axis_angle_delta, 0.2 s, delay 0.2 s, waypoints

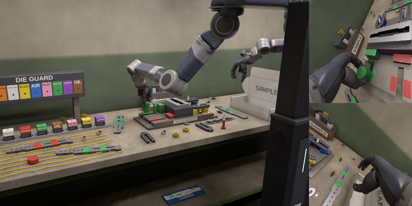R 434 -218 219, 15 0 -99, 99 0 15, 52, tips 15 13 124, 24 80 126, 6 80 126, -10 40 66, -21 39 60. L 565 309 99, -1 0 -100, -71 71 0, 32, tips 15 -22 124, 24 -70 126, 6 -69 126, -10 -42 56, -22 -42 51. Base. Camera -776 953 518, 85 -44 -27, -46 -89 1

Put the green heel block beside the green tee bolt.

right position: 0.0 -0.1 0.0; rotation: 0.10 1.00 0.01 0.4; gripper: 5.2; thumb: 0.0 0.0 0.0; index: 0.0 0.0 0.0; middle: 0.0 0.1 0.0; ring: 0.0 0.0 0.0; little: 0.0 0.0 0.0
left position: -0.1 -0.1 -0.5; rotation: 0.99 -0.02 0.13 0.5; gripper: 1.8; thumb: 0.2 -2.2 -0.6; index: -0.2 1.3 -0.3; middle: 0.0 1.1 -0.4; ring: 0.0 0.1 0.1; little: 0.0 0.0 0.0
base: 0.0 0.1 0.0
